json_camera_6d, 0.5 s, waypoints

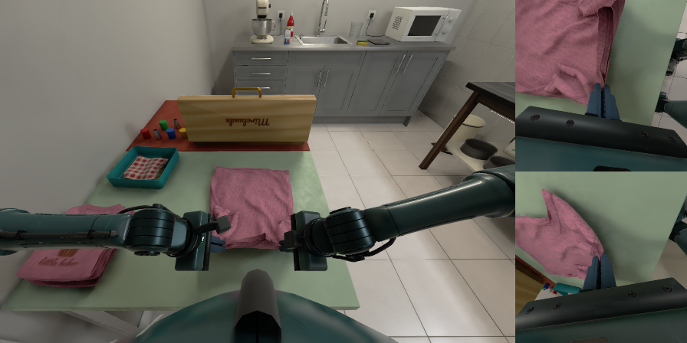R 67 182 487, -36 42 83, 0 89 -45, 3. L -93 182 489, 35 42 83, 1 89 -46, 4. Base. Head 0 43. Camera 1348, 0 -73 -68
{"right": {"position": [0.067, 0.182, 0.487], "rotation": [0.931, 0.167, 0.325, -0.002, 0.891, -0.453], "gripper": 0.003}, "left": {"position": [-0.093, 0.182, 0.489], "rotation": [0.935, -0.167, -0.313, 0.006, 0.890, -0.455], "gripper": 0.004}, "base": [0.000, 0.000, 0.000], "head": [-0.001, 0.752]}

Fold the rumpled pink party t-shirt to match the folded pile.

{"right": {"position": [0.067, 0.225, 0.472], "rotation": [0.931, 0.186, 0.313, -0.001, 0.861, -0.509], "gripper": 0.004}, "left": {"position": [-0.092, 0.226, 0.473], "rotation": [0.935, -0.185, -0.304, 0.007, 0.862, -0.506], "gripper": 0.003}, "base": [0.000, 0.000, 0.000], "head": [-0.001, 0.752]}
